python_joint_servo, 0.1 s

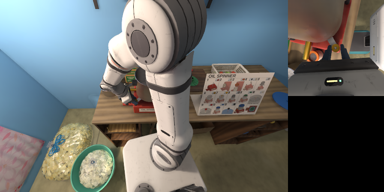R joints -34 11 133 -30 55 -38, 372 97 147, 4 -47 -88, -100 -7 -1, 29. Torso joints 505. Base. Camera -3 133 689, 59 -15 -80, -24 -97 0
arm.servo_j([-0.590, 0.196, 2.314, -0.532, 0.957, -0.664])
arm.gripper.move(0.029)
torso.move(0.505)
base.move(0.000, 0.000, 0.000)

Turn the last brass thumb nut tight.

arm.servo_j([-0.543, 0.193, 2.324, -0.550, 0.945, -0.692])
arm.gripper.move(0.028)
